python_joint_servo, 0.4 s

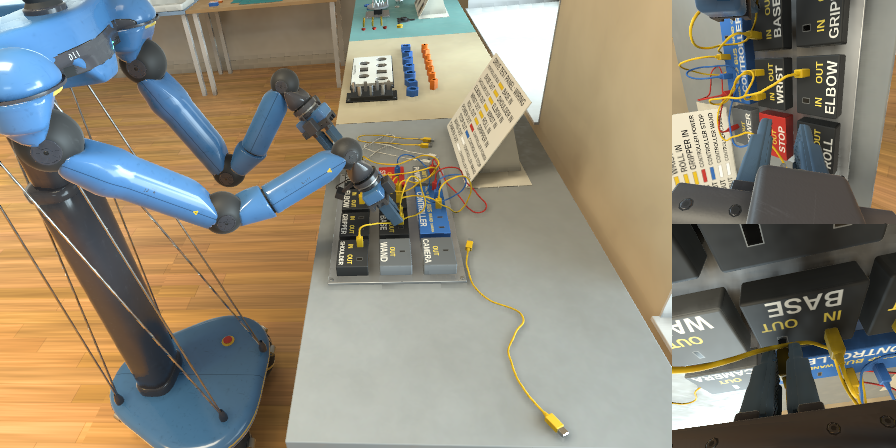R joints -26 40 68 -13 -80 25, 708 39 75, 51 0 -86, -1 100 0, 12. L joints 4 18 129 11 -112 -101, 556 209 191, 57 -14 -81, -78 21 -59, 25. Torso joints 617. Base. Camera 694 -951 807, -11 79 -60, 99 7 -9
right.servo_j([-0.459, 0.695, 1.187, -0.227, -1.401, 0.437])
right.gripper.move(0.012)
left.servo_j([0.072, 0.308, 2.255, 0.200, -1.954, -1.770])
left.gripper.move(0.025)
torso.move(0.617)
base.move(0.000, 0.000, 0.000)

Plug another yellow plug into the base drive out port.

right.servo_j([-0.458, 0.695, 1.164, -0.227, -1.381, 0.441])
right.gripper.move(0.000)
left.servo_j([0.072, 0.308, 2.253, 0.200, -1.954, -1.770])
